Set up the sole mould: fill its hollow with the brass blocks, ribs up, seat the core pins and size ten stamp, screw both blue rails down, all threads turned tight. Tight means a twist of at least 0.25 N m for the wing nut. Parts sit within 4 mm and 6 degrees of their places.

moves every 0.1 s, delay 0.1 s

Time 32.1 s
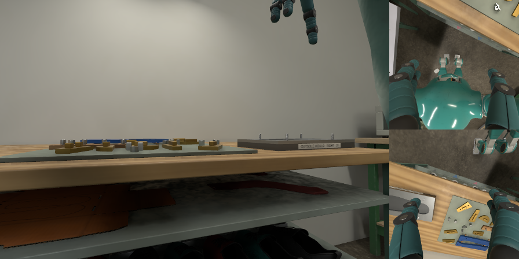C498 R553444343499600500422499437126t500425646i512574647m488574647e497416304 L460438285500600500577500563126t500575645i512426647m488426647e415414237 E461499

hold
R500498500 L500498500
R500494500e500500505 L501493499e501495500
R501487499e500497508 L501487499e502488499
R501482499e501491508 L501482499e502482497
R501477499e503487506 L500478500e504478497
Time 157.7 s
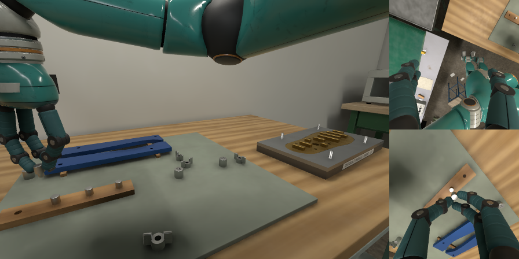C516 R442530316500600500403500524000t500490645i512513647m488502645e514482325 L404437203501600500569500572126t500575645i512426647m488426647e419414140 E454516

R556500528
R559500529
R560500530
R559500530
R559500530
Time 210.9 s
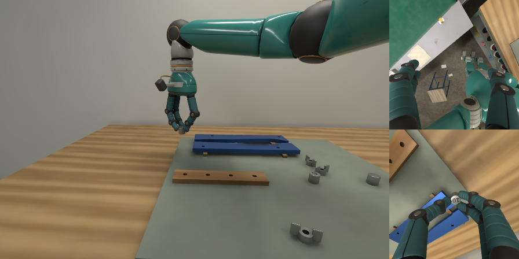C516 R491530377500600500422500563010t500487645i512515646m488512646e553479336 L404437203500600500569500572126t500575645i512426647m488426647e419414140 E454516

Rt500504498i500496498m500498499
Ri500495498
hold
Rt500506498i500493498m500496499 B500500499
Rt500508497m500495498 B500500491
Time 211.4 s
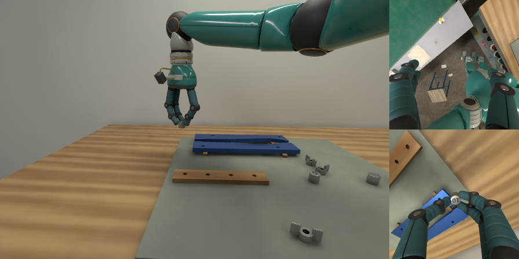C516 R491528377500600500422500563011t500486645i512516646m488512646e553478336 L404437203500600500569500572126t500575645i512426647m488426647e419414140 E454516

Ri500492497 B500500477
Rm500495498 B500500460
B500500447
B499499437
B499499431
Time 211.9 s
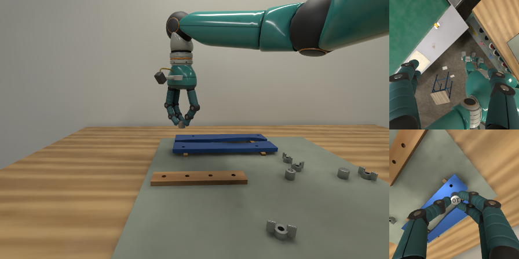C516 R491528377500600500422500563010t500487645i512515646m488512646e557478336 L404437203500600500569500572126t500575645i512426647m488426647e417414142 E454516

B500500430
Rt500506498i500493498 B500500433
B500500441
B499499453
Rm500496499 B500499468
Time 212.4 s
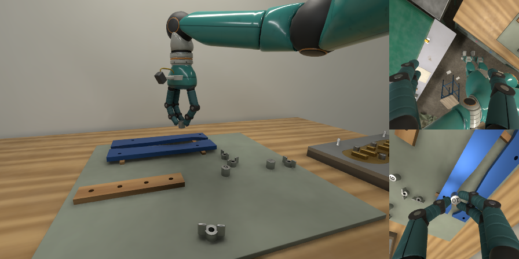C516 R491528377500600500422500563010t500486645i512515646m488512646e555478336 L404437203501600500569500572126t500575645i512426647m488426647e418414141 E454516

Rt500506498i500494498m500497499 B500500484
hold
Rt500505498
Ri500495498m500498499
hold
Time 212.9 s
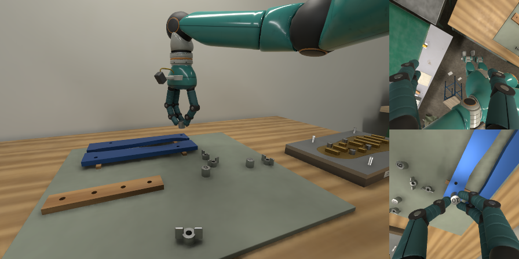C516 R491528377500600500422500563010t500486645i512515646m488512646e553478337 L404437203500600500569500572126t500575645i512426647m488426647e419414140 E454516

Rt500504498
Rt500505498m500497499
Ri500494498
Rt500507498i500493498m500496499
hold
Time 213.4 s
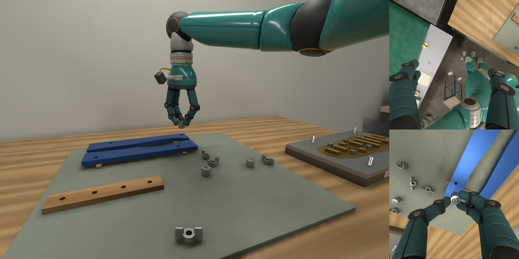C516 R491528377500600500422500563010t500486645i512515646m488512646e553478337 L404437203500600500569500572126t500575645i512426647m488426647e419414140 E454516

hold
R505500500500499500500t500506498i500494498
R512500499500497500500t500504498i500495498m500497499
R526500499500493500500t500503499i500496499m500498500
R541500498500489500500m500499500
R554501497500485500500t500503499
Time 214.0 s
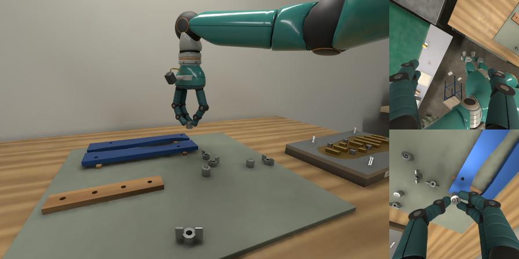C516 R501528377500600501416500555011t500486645i512516646m488512647e564477336 L404437203501600500569500572126t500575645i512426647m488426647e419414140 E454516

R562501496499483500500t500502499i500497499
R566501496499482500500m500500499
R566500497499482500500
R566500497500482500500
R566500497500482500500t500504499i500495499m500498500
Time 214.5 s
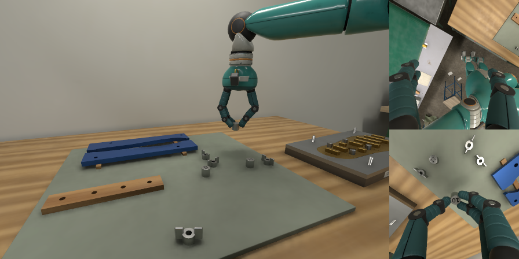C516 R532529375500600500404500528012t500485645i512516647m488512646e588469329 L404437203501600500569500572126t500575645i512426647m488426647e419414140 E454516

R566501496500482500500t500506498i500494498m500496499
R566500496500482499500
R566500497500482499500t500505498i500495498m500497499
R566500497499482500500t500503498i500496498m500498499
R566500497499481500500t500503499m500499500e503470481
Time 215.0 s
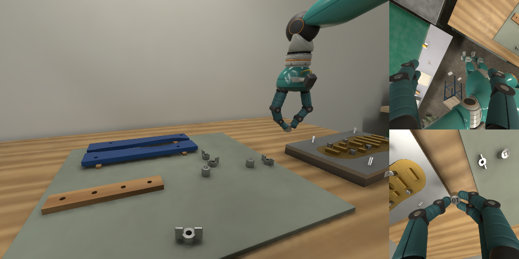C516 R571530373500600500400500492011t500486645i512515646m488512646e603441313 L404437203501600500569500572126t500575645i512426647m488426647e419414140 E454516

R566500497500481499500e504480484
R563500496500482499500t500506498i500494498m500497499
R558501496500484499500
R547505497500487500500
R536511498500490499500t500505498
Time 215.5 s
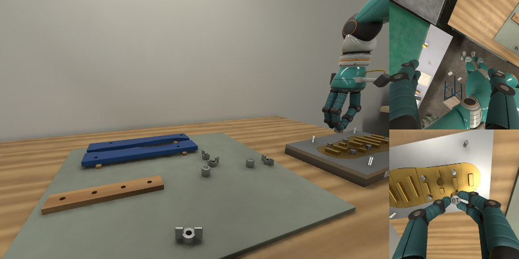C516 R603531372500600501407500463011t500486645i512515646m488512646e605435307 L404437203500600500569500572126t500575645i512426647m488426647e419414140 E454516

R522516498499493499500i500495498m500498499
R510516499
R503511500500499500500
hold
R500500500
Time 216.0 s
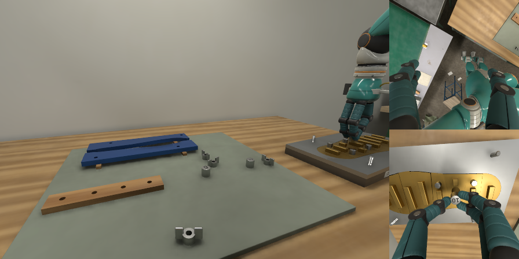C516 R609537372500600500410500457011t500486645i512515646m488512646e606438309 L404437203500600500569500572126t500575645i512426647m488426647e419414140 E454516

Rt500506498i500494498m500497499
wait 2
R500504498t500505498
R500507497
R500509496
R500508497
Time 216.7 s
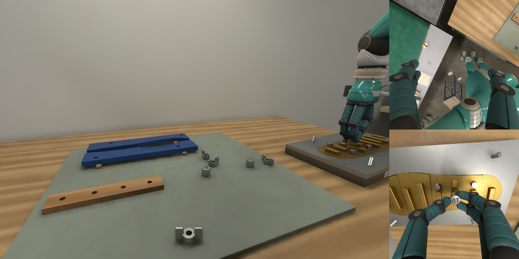C516 R609539371500600500410500457011t500486645i512515646m488512646e606439309 L404437203500600500569500572126t500575645i512426647m488426647e419414140 E454516

R500507499
R499505501
R499504502
R499503502
R500503501
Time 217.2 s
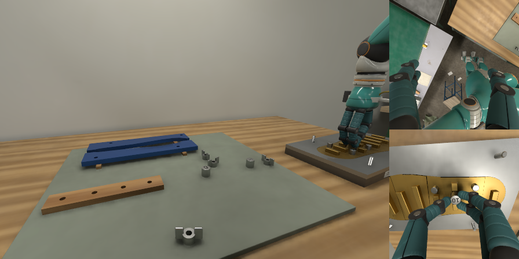C516 R609542371500600500410500457011t500486645i512515646m488512646e606440310 L404437203500600500569500572126t500575645i512426647m488426647e419414140 E454516

R500504500
R500504499
hold
Rt500506498i500494498m500497499
Rt500507498m500496499
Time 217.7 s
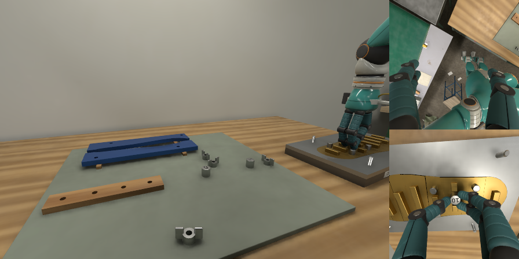C516 R608543371500600500410500457011t500486645i512515646m488512646e606441310 L404437203500600500569500572126t500575645i512426647m488426647e419414140 E454516

Ri500493498
hold
hold
R500499500
R500496500t500505498i500495498m500498500
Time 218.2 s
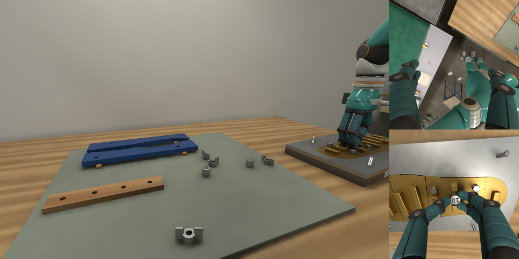C516 R609543371500600500410500457011t500486646i512515646m488512646e606441310 L404437203500600500569500572126t500575645i512426647m488426647e419414140 E454516

R500494500t500504498
R500493500t500503499i500496499
R500495500m500499500
hold
Rt500503499i500496499
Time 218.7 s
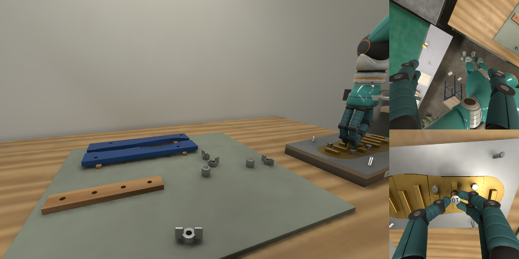C516 R609541371500600500410500457011t500485646i512515647m488512646e606439309 L404437203500600500569500572126t500575645i512426647m488426647e419414140 E454516

Rt500502499i500497499
Ri500498499m500500499
hold
hold
Rt500504499i500496499m500498500
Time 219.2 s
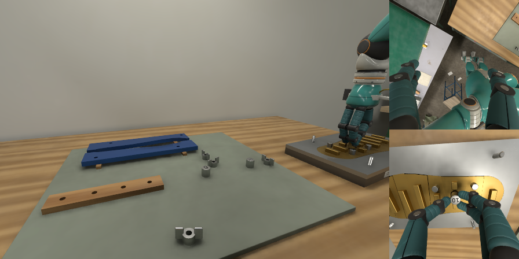C516 R609541371500600500410500457012t500485645i512516647m488512646e606439309 L404437203500600500569500572126t500575645i512426647m488426647e419414140 E454516

Rt500507497i500493497m500496499
R501500499
R501501499500501500500t500506498
R500502500i500494498
R499504501
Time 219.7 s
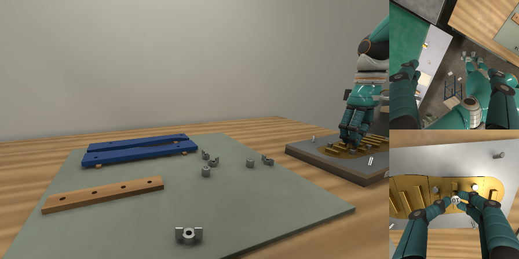C516 R609541370500600500409500458011t500486645i512515646m488512646e606439309 L404437203500600500569500572126t500575645i512426647m488426647e419414140 E454516

R499504502
R500503501m500497499
R500504500t500505498
R500505500i500495498m500498499
hold
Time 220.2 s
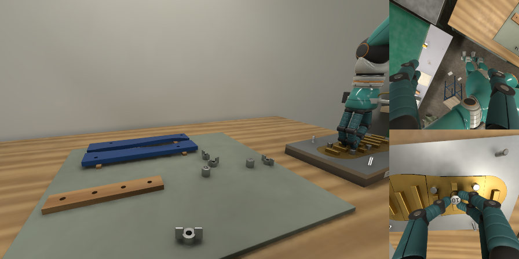C516 R608543371500600500409500458011t500486645i512515646m488512646e606441310 L404437203500600500569500572126t500575645i512426647m488426647e419414140 E454516

R501503500m500498500
Rt500507497i500494498m500497499
Rt500508497i500493498m500496499
Ri500492498m500495499
Rt500508497i500492497
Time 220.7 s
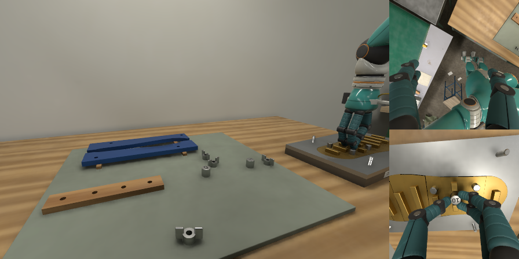C516 R609543371500600500409500458010t500486645i512515646m488512645e606441310 L404437203501600500569500572126t500575645i512426647m488426647e419414140 E454516

R500502500
R500500500
R500497500t500507497
R500494500
R500493500t500507498i500493498m500496499
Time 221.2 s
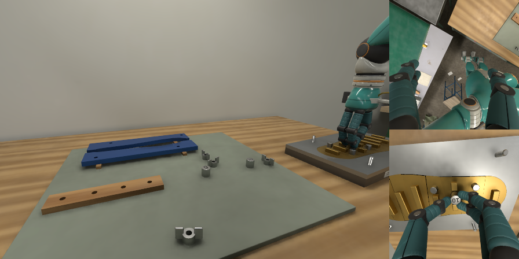C516 R608542371500600500409500458010t500486645i512515646m488512646e606440310 L404437203500600500569500572126t500575645i512426647m488426647e419414140 E454516

R500495500t500506498m500497499
Ri500494498
Rt500505498i500495498m500498499
Rt500504498
Rt500504499i500496499m500499500
Rt500503499
Rt500505498i500495498
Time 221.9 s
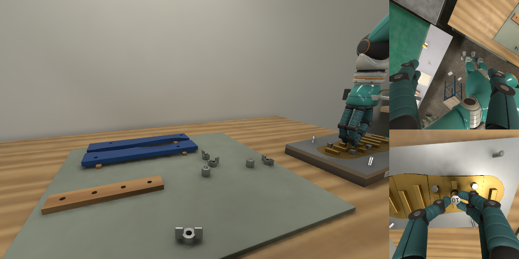C516 R608541371500600500409500458011t500486645i512516646m488512646e606439309 L404437203500600500569500572126t500575645i512426647m488426647e419414140 E454516

Rt500504498i500495498
Rt500503499i500496499
R501501499
Rt500504499i500495498
R500502500t500504499
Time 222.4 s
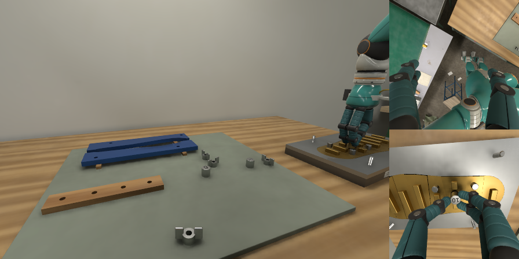C516 R609541371500600500409500458011t500486645i512516647m488512646e606439309 L404437203500600500569500572126t500575645i512426647m488426647e419414140 E454516

R499503501t500503499
R499504501i500497499m500499500
R500503502
R500504501t500502499m500500499
R500505500i500497499
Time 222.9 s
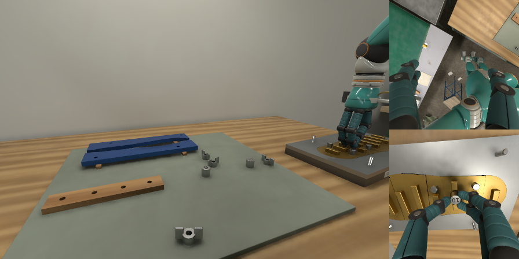C516 R608542371500600500409500458011t500485646i512516646m488512647e606441310 L404437203500600500569500572126t500575645i512426647m488426647e419414140 E454516

hold
Rt500505498i500496498m500498500
Rt500508497i500493498m500494499
Rt500509496i500492497m500493498
Rt500509497m500492498
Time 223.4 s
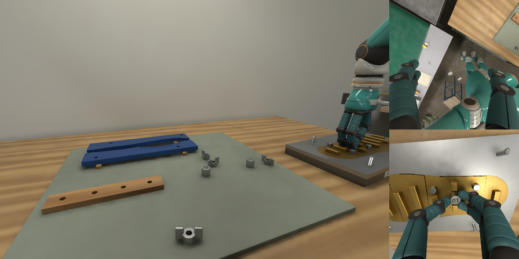C516 R608543371500600500409500458011t500486645i512515646m488513646e606441310 L404437203500600500569500572126t500575645i512426647m488426647e419414140 E454516

Rt500508497m500493498
R501501500
R502501500t500507498
R503501500t500506498i500493498m500494498
hold
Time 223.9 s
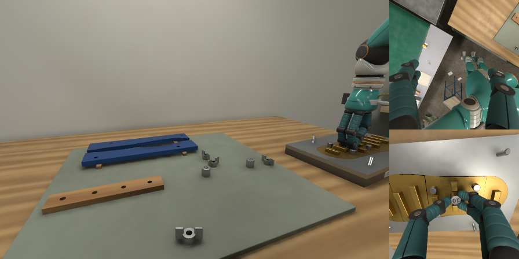C516 R609543371500600500409500458011t500487645i512515646m488513646e606441310 L404437203500600500569500572126t500575645i512426647m488426647e419414140 E454516

R502502500t500505498i500494498m500495498
Rt500504499i500494498m500495499
Rt500503499m500496499
Rm500495499
Ri500495499m500496499
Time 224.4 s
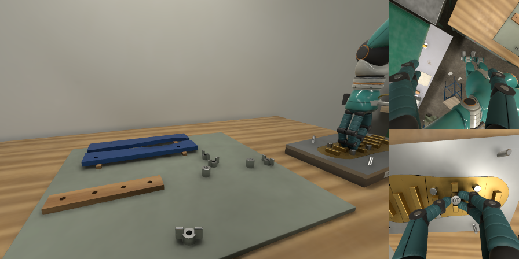C516 R609544371500600500409500458012t500486645i512516646m488514647e606441310 L404437203500600500569500572126t500575645i512426647m488426647e419414140 E454516

Rt500503499
Rt500502499i500496499
Rt500501499i500497498m500497499
Rt500501500i500499500m500499500
Rt500499500i500501500m500501500
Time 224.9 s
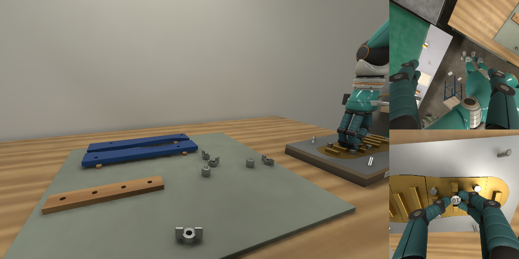C516 R609544371500600500409500458013t500486645i512516646m488514647e606441310 L404437203500600500569500572126t500575645i512426647m488426647e419414140 E454516

Rt500498500i500502500m500502500
Rt500497500i500503500m500503500
Rt500496500i500504500m500503500
Rm500503500
Ri500500499m500502500
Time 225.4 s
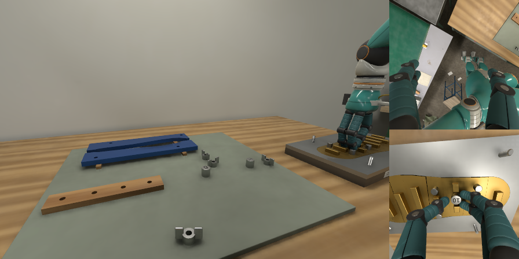C516 R609544371500600500409500458022t500481646i512521647m488519647e606441310 L404437203500600500569500572126t500575645i512426647m488426647e419414140 E454516

R500499500i500499500
R500494500
R500486500
R499474500t500499500
R500465500
R500469500m500499500
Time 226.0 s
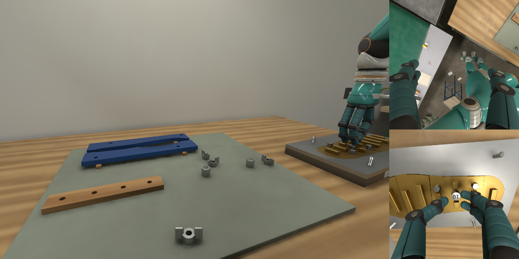C516 R609538371500600500409500458022t500481646i512519647m488520647e606438308 L404437203500600500569500572126t500575645i512426647m488426647e419414140 E454516

R500480499
R500491500
hold
hold
hold
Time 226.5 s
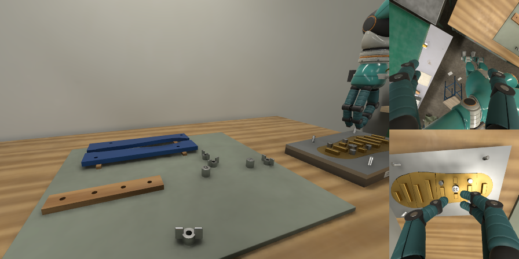C516 R609528371500600500409500458022t500480646i512519647m488519647e606433305 L404437203500600500569500572126t500575645i512426647m488426647e419414140 E454516

B500500501
B500500508
B500500520
B500501535
B501501549
B501501560
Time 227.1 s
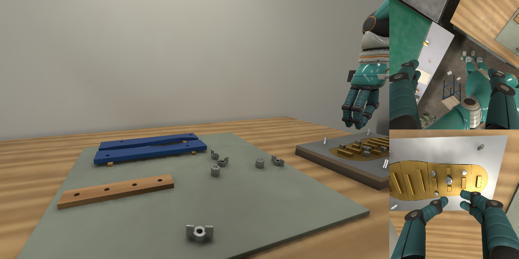C516 R609528371500600500409500458022t500480646i512519647m488519647e606434305 L404437203500600500569500572126t500575645i512426647m488426647e419414140 E454516

B500501567
B500501572
B501501573
B501501571
B500501566
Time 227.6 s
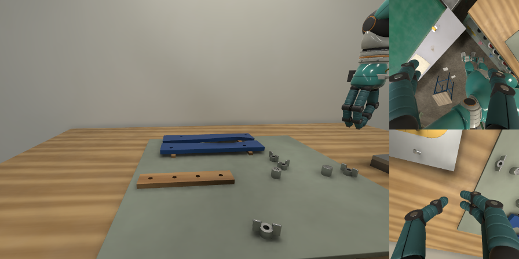C516 R609528371500600500409500458022t500480646i512519647m488519647e606434306 L404437203500600500569499572126t500575645i512426647m488426647e419414140 E454516

B500501558
B500500546
B500500533
B500500519
hold
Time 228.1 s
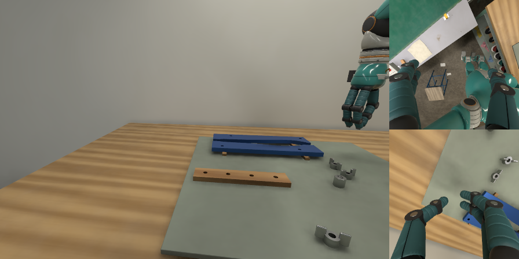C516 R609528371500600500409500458022t500480646i512519647m488519647e605434306 L404437203500600500569499572126t500575645i512426647m488426647e419414139 E454516

hold
hold
hold
hold
R495500502500505500500t500497500i500502500m500503500
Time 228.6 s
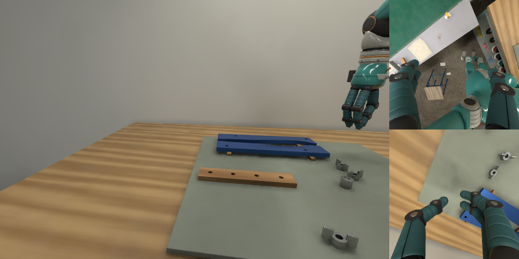C516 R609528371500600500409500458022t500480646i512519647m488519647e606434305 L404437203500600500569500572126t500575645i512426647m488426647e419414140 E454516

R489500505500512500500t500489500i500511500m500512500
R480501509500522500500t500481500i500519500m500519500
R472502513500532500500m500517500
R463502516500540501500
R459502518500545501500
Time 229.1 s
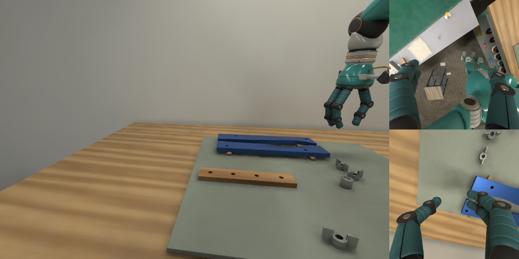C516 R601529374500600500401500488054t500464646i512535647m488535647e605436308 L404437203500600500569500572126t500575645i512426647m488426647e419414140 E454516

R457502519501548500500
R457502519501549500500t500499500
R457502519500549501500i500501500
R457502520500549501500
R457502520500549500500
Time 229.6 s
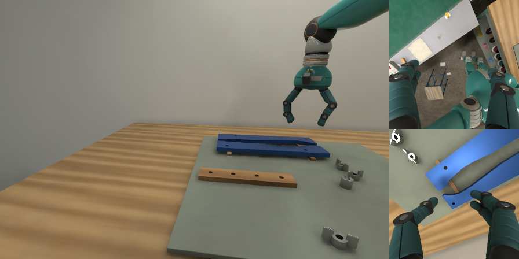C516 R578529384500600500426500568062t500460646i512538647m488539647e603450317 L404437203500600500569500572126t500575645i512426647m488426647e419414140 E454516

R457502519501548500500
R460503517501544500500
R464504515501540500500
R471511512500533500500
R478519510500525500500e479515510
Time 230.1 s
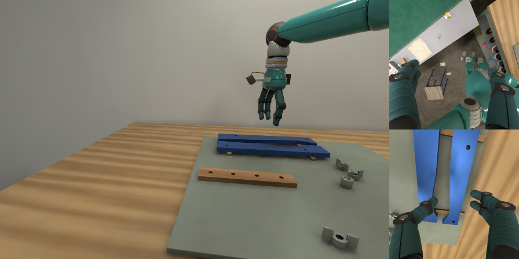C516 R555531394500600500507500600062t500460646i512539647m488539647e589470329 L404437203500600500569500572126t500575645i512426647m488426647e419414140 E454516

R488521506501514500500
R495517503501506500500
R500509500
hold
hold
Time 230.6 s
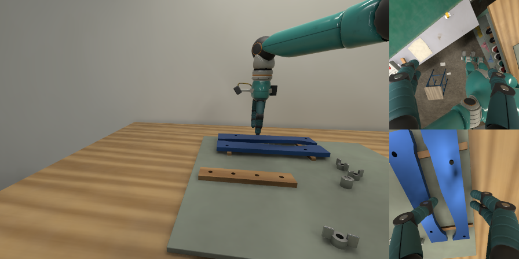C516 R550539397500600500526500597062t500460646i512539647m488539647e585474331 L404436203500600500569500572126t500575645i512426647m488426647e419414140 E454516

R500500500
hold
hold
R501504500
R501509500
R501515500
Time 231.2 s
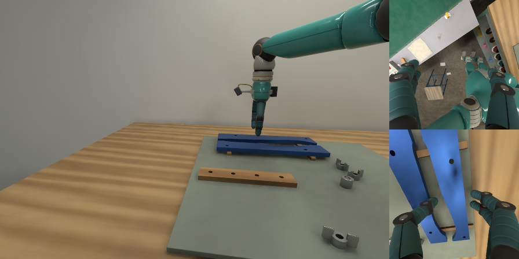C516 R551540397500600500525500597062t500460646i512539647m488539647e586474331 L404437203500600500569500572126t500575645i512426647m488426647e419414140 E454516

R501517500
R500515500
R500510500
R500505500
hold
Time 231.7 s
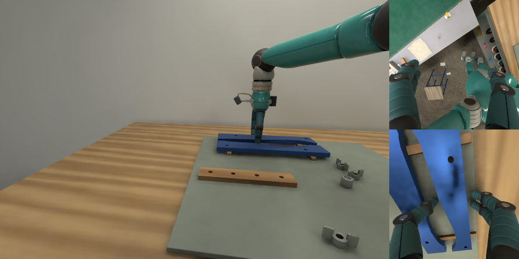C516 R551547397500600500525500597062t500460646i512539647m488539647e585477331 L404437203500600500569500572126t500575645i512426647m488426647e419414140 E454516

hold
Rt500504500i500496500m500496500
Rt500505500i500495500m500495500
Rt500505500i500495500m500495500
Rt500505500i500495500m500494500
Rt500505500i500495500m500494500
Rt500500499i500495500m500494500
